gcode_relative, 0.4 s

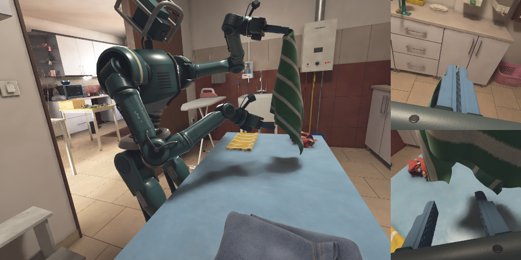R 520 66 960, 67 61 -41, 67 -74 -1, 50. L 575 90 1320, 97 0 -26, 0 -100 -1, 2. Base. Camera 574 -763 1172, -40 88 -25, 91 40 -8

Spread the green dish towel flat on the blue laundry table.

T1 G91 G1 X1.8 Y0.9 Z3.7 A0.0 B-0.5 C1.0 S43.9
T2 G91 G1 X0.0 Y0.0 Z0.0 A0.0 B0.0 C0.0 S0.0
